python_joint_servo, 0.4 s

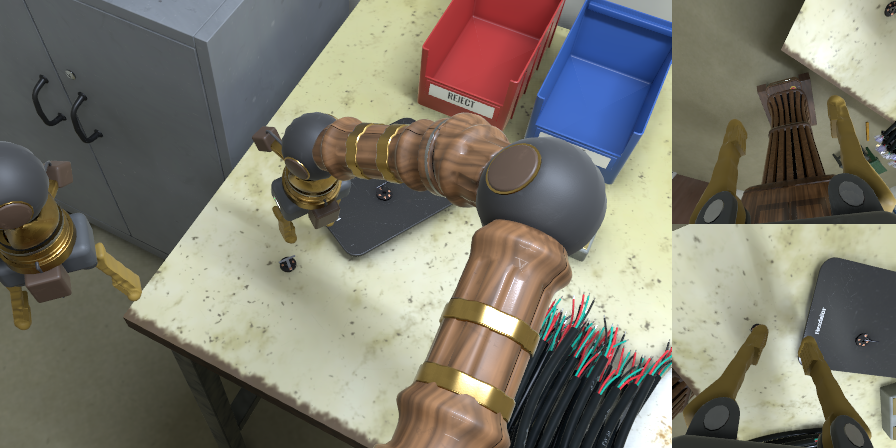R joints 116 46 36 94 -78 -46 27, 525 -337 70, 18 2 -98, 19 -98 1, 40. L joints 111 2 73 87 112 76 -101, 426 -60 193, 0 0 -100, 0 -100 0, 100. Torso joints 355. Camera 15 -222 897, 51 -15 -85, -29 -96 0
right.servo_j([2.019, 0.798, 0.629, 1.635, -1.367, -0.795, 0.469])
right.gripper.move(0.040)
left.servo_j([1.943, 0.029, 1.267, 1.517, 1.956, 1.319, -1.758])
left.gripper.move(0.100)
torso.move(0.355)

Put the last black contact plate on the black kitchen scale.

right.servo_j([2.010, 0.741, 0.592, 1.726, -1.473, -0.704, 0.689])
left.servo_j([1.944, 0.030, 1.268, 1.518, 1.956, 1.318, -1.757])
